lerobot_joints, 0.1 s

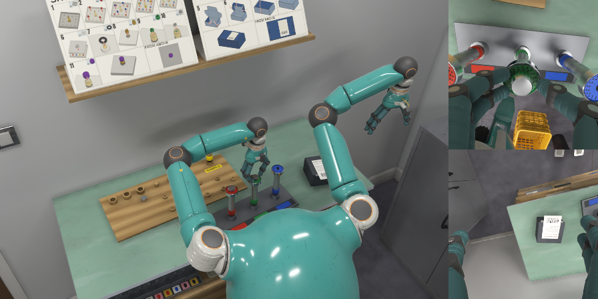R joints 133 23 79 88 61 115 -4, 341 -490 405, 0 0 -100, 0 100 0, 126, tips 0 -75 146, 12 74 147, -12 74 147. L joints 113 33 -70 93 -79 94 13, 430 -38 193, 0 -1 -100, 32 -95 1, 31, tips 0 24 145, 12 -23 147, -12 -23 147. Torso joints 452. Base. Camera -671 374 1376, 72 -19 -67, -26 -96 -1
{"right_j1.pos": 133.1, "right_j2.pos": 22.7, "right_j3.pos": 78.7, "right_j4.pos": 88.4, "right_j5.pos": 61.0, "right_j6.pos": 114.6, "right_j7.pos": -4.4, "right_grip.pos": 100, "right_thumb_x.pos": 0.0, "right_thumb_y.pos": -74.9, "right_thumb_z.pos": 145.6, "right_index_x.pos": 11.5, "right_index_y.pos": 73.6, "right_index_z.pos": 146.7, "right_middle_x.pos": -11.5, "right_middle_y.pos": 73.6, "right_middle_z.pos": 146.7, "left_j1.pos": 112.6, "left_j2.pos": 33.5, "left_j3.pos": -70.1, "left_j4.pos": 92.8, "left_j5.pos": -79.3, "left_j6.pos": 94.4, "left_j7.pos": 13.2, "left_grip.pos": 24, "left_thumb_x.pos": 0.0, "left_thumb_y.pos": 24.4, "left_thumb_z.pos": 145.3, "left_index_x.pos": 11.5, "left_index_y.pos": -23.3, "left_index_z.pos": 147.0, "left_middle_x.pos": -11.5, "left_middle_y.pos": -23.4, "left_middle_z.pos": 146.6, "t1.pos": 451.5, "forward.pos": 0.0, "left.pos": 0.0, "turn_left.pos": 0.0}

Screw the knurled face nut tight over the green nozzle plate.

{"right_j1.pos": 133.1, "right_j2.pos": 22.7, "right_j3.pos": 78.7, "right_j4.pos": 88.4, "right_j5.pos": 61.0, "right_j6.pos": 114.6, "right_j7.pos": -4.4, "right_grip.pos": 100, "right_thumb_x.pos": 0.0, "right_thumb_y.pos": -74.9, "right_thumb_z.pos": 145.6, "right_index_x.pos": 11.5, "right_index_y.pos": 73.6, "right_index_z.pos": 146.8, "right_middle_x.pos": -11.5, "right_middle_y.pos": 73.6, "right_middle_z.pos": 146.8, "left_j1.pos": 113.7, "left_j2.pos": 34.0, "left_j3.pos": -71.5, "left_j4.pos": 93.0, "left_j5.pos": -78.5, "left_j6.pos": 93.2, "left_j7.pos": 39.4, "left_grip.pos": 25, "left_thumb_x.pos": 0.0, "left_thumb_y.pos": 24.0, "left_thumb_z.pos": 145.2, "left_index_x.pos": 11.5, "left_index_y.pos": -23.4, "left_index_z.pos": 146.9, "left_middle_x.pos": -11.5, "left_middle_y.pos": -23.5, "left_middle_z.pos": 146.5, "t1.pos": 451.6, "forward.pos": 0.0, "left.pos": -0.1, "turn_left.pos": 0.0}
